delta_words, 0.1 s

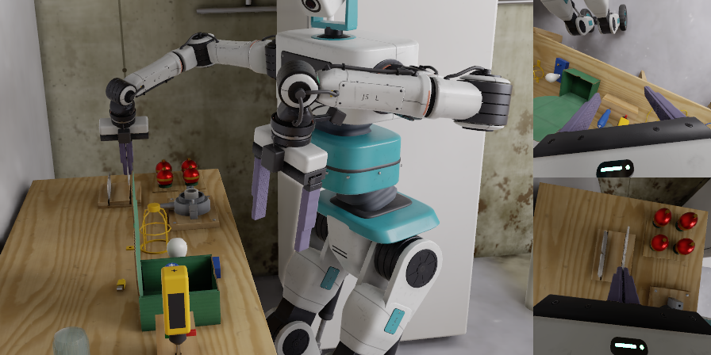R -402 642 1905, -6 94 33, 99 1 17, 2. L 17 477 1102, -11 98 16, 63 19 -75, 102. Base. Camera 744, 0 33 94, 100 1 0

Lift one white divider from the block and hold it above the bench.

R right 4 up 45 near 12 tipnear 1 cw 4 tipleft 1 close 2 L left 21 down 5 away 36 tipaway 9 ccw 7 tipleft 5 close 40 B500500500
